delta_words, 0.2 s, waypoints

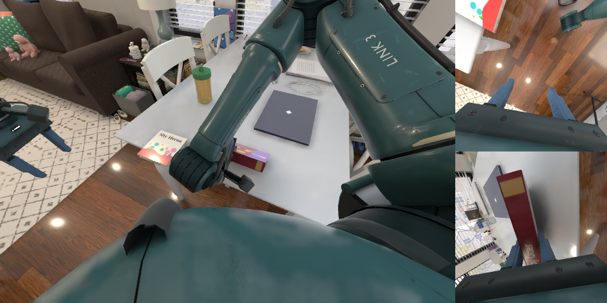R 9 363 287, 31 66 68, -28 75 -60, 28. L -433 320 233, 0 100 -1, -14 -1 -99, 68. Camera 474, 0 78 63, 100 0 0

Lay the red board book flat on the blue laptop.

R right 1 up 2 tipaway 0 close 28 L right 0
